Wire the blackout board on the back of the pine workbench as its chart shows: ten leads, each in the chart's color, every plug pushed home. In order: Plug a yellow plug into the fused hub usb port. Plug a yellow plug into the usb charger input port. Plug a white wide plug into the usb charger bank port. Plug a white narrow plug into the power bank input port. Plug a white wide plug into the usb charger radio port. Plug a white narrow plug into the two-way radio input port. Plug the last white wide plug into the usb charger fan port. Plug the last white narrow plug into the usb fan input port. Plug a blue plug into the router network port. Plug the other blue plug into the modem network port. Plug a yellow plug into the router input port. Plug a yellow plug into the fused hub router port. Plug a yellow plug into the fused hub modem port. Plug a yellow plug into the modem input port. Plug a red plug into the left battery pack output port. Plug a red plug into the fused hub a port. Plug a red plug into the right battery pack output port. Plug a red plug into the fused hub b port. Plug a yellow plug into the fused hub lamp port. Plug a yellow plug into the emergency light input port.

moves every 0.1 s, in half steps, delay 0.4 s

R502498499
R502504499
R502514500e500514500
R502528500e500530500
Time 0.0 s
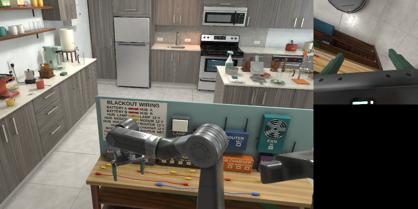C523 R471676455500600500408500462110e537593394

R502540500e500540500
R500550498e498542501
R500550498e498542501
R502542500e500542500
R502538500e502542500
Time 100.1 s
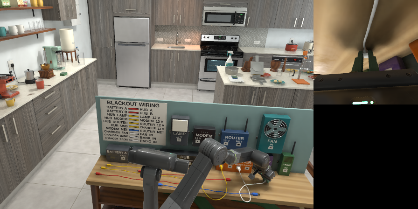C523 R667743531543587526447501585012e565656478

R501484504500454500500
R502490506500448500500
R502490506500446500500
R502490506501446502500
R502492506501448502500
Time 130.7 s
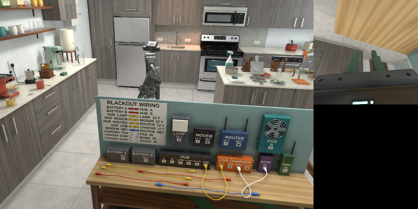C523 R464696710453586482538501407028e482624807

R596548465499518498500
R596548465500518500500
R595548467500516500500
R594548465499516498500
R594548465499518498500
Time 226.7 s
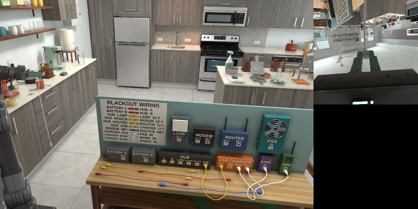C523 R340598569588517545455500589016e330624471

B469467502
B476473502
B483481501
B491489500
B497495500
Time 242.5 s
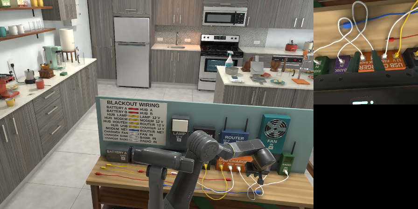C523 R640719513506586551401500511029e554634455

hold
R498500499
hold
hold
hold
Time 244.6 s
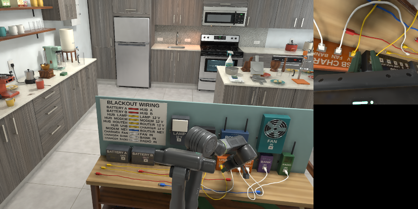C523 R594723528472583548414500449023e544628454

R389506527501462502500
R389506527501462502500
R391506526501462504500
R396512523503464503500
R406520522503466503500
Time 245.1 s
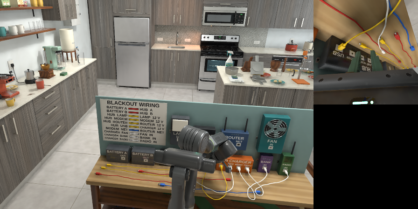C523 R567724535457582538434500425023e538627455

R420528518501468504500
R436532516501474502500
R455528511501482502500
R472518504501488502500
R488508501
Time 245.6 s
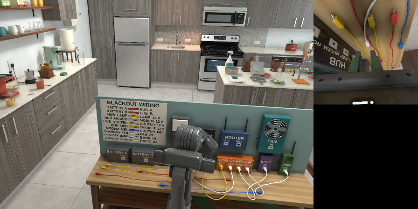C523 R538729542444580520465500406023e533628463

hold
hold
R499498498
R498500499
R494512500
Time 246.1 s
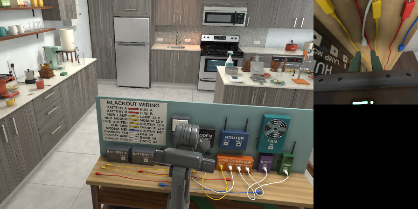C523 R531734544442580515475500403023e533630468

R490526503
R488534503
R490538503500502500500
R494530500
R498520499
R499508498
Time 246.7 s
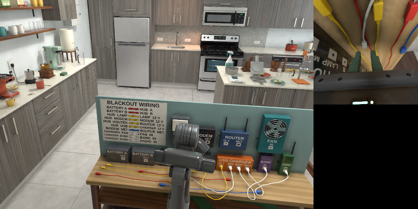C523 R530737544442580515475500403023e533630470

hold
R499500498502500499477
hold
hold
hold
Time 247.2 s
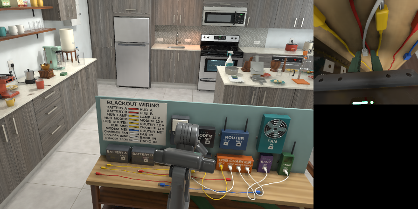C523 R529743544442580515474500403023e534632474

hold
hold
hold
hold
R500500500500500500511
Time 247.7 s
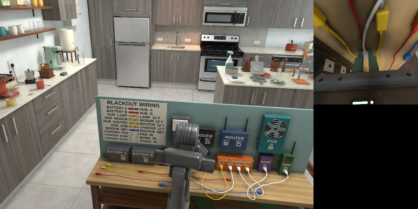C523 R529743544442580516474500403012e534632473

hold
R499498498
hold
hold
hold
hold
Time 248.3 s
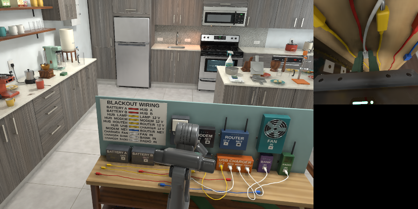C523 R529743544442580516474500403023e534632474

hold
R499488498
R501474498
R503462497
R507456496
R512466497
R511478495
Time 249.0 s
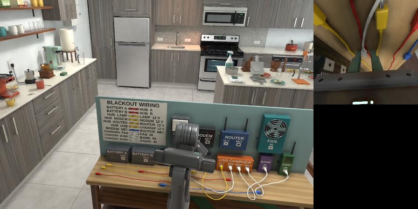C523 R529741544442580516474500403023e533631472

hold
R501496498
hold
hold
hold
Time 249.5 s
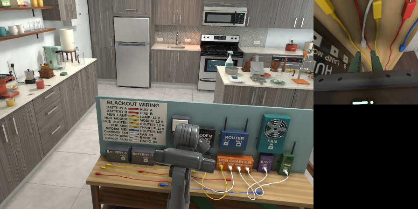C523 R531734544442580516474500403023e533630467

hold
R500500500
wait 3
R492512502500504500500
R485526506500506500500
R483536507500506500500
R487536504500506500500
R492530502
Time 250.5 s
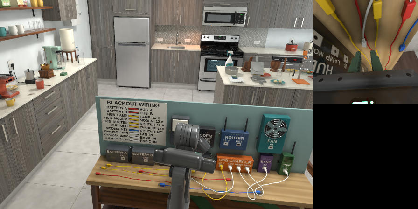C523 R532734544442580516474500404023e533630468

R498520501
R499510498
hold
R499498498
R500498500500500500477
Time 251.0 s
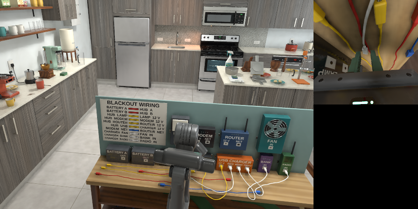C523 R528742545443580519469500405023e533631472

hold
R499498498
hold
hold
hold
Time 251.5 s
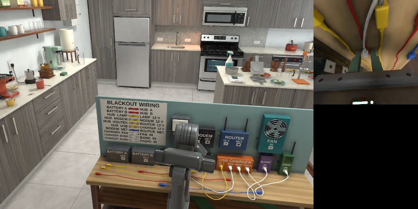C523 R528744546442580519469500405023e533632473

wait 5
R499490496
R500476494
R503458489499502498500
R508446485
R531444483501508498500
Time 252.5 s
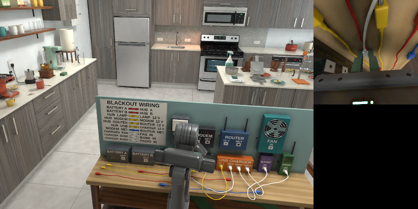C523 R528743546442580519469500405014e533632473

R555450480503516495500
R579458480502524493500
R595464477502528491500
R602468478501530489500
R604468477503530489500
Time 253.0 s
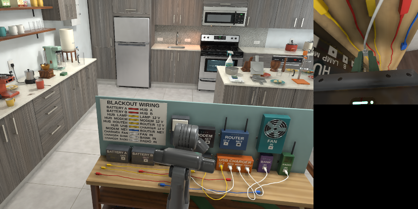C523 R533731542445581522465501406012e532628461

R606468479501532489500
R606468479501532489500
R606468477501532487500
R606470477499532488500
R604470479499532490500
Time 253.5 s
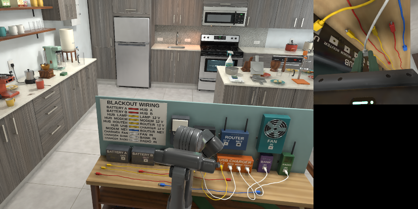C523 R556723537458584535444506417012e533626452

R605470483500530492500
R609470488502530491500
R609472494502532491500
R610472498502532491500
R610472498502530493500
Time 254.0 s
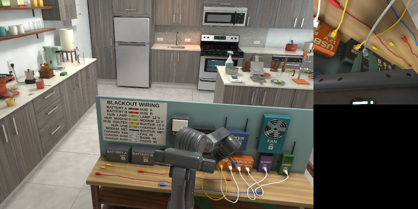C523 R588714531479587545422513439012e536625448

R610472498502530493500
R607472497504532493500
R607472497504532491500
R609472496502530491500
R609472496500530492500
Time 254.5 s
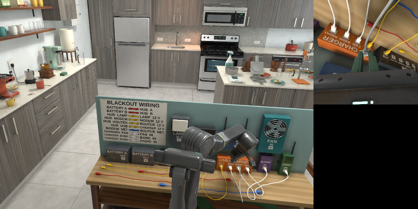C523 R615707530497587550410519461012e542627452

R607470497500532492500
R603472498502530491500
R598476502502528493500
R578482511500522494500
R552490523499514496500
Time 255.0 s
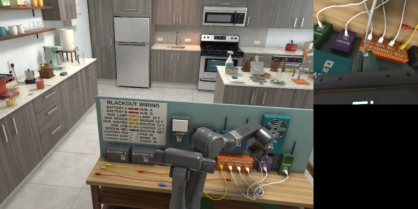C523 R648699529518586548404526491012e557632459

R525496524501508496500
R509500518
R498500509
R497498503
hold
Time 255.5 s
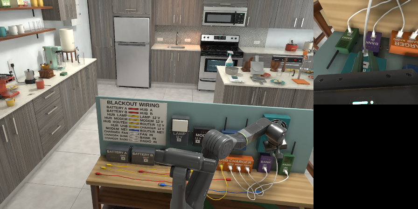C523 R669695532531584544405530510012e567638466

R498498499
R498498499501500502500
R498498499504498505500
R498498499508498508500
R498498499515496517500
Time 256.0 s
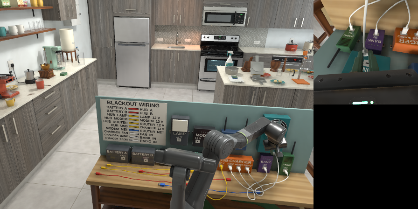C523 R669695534532584544406531511012e567639467

R498496499524494525500
R498496499527496528500
R498496499526496526500
R498496499520498519500
R498496499512498513500
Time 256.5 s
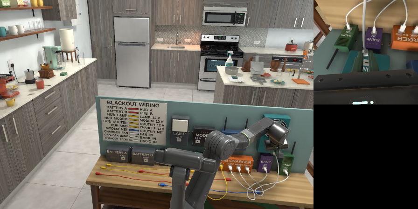C523 R669695534526583549403523511012e569640466

R496496499506498507500
R498498501
hold
hold
hold
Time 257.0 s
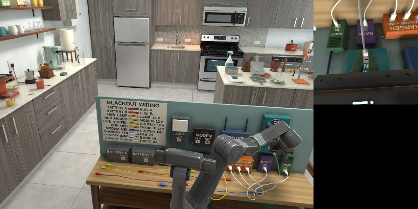C523 R669694534507575565401500511012e577643463

hold
R497498497
R495498497500502500500
hold
R498498499500500500500
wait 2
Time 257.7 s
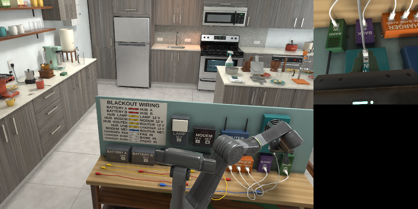C523 R669694534507575566401500511012e577643463

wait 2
R500498516502500499500
R503496532
R503498534502500499500
R501498527
R502498520502500499500
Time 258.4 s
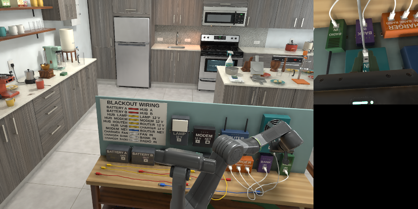C523 R669694535507575566401500511012e577643464

R501498518
R500500516
R499498513
R498500515
R499500517
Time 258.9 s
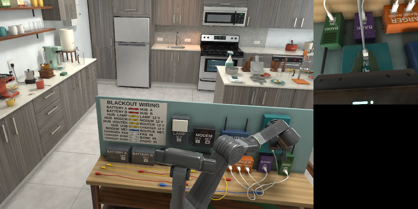C523 R670694543507574567401500511012e579646467

hold
R500500515
hold
hold
R500500506
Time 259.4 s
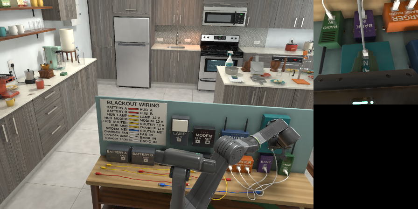C523 R670694544507575566401500511012e580647469

R499498502504500499513
R499498502
hold
hold
hold
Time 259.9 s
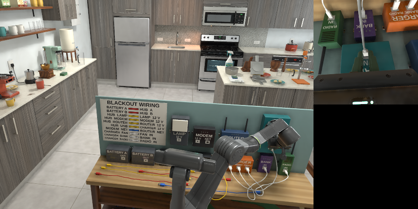C523 R670695544507574566401499511012e580647469

hold
hold
hold
R499496496
hold
